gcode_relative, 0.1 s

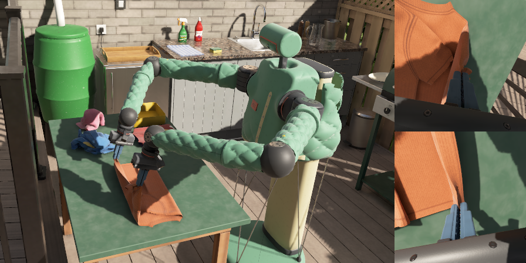R 821 -175 866, 29 0 -96, 96 0 29, 4. L 814 184 938, 29 0 -96, 96 0 29, 2. Base. Camera 1232 1521 1856, -40 -81 -44, -91 41 7

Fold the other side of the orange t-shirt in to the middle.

T1 G91 G1 X-4.5 Y0.3 Z-2.0 A-0.2 B-1.1 C0.1 S1.4
T2 G91 G1 X-13.3 Y-0.1 Z-5.3 A0.0 B-1.2 C0.0 S2.0
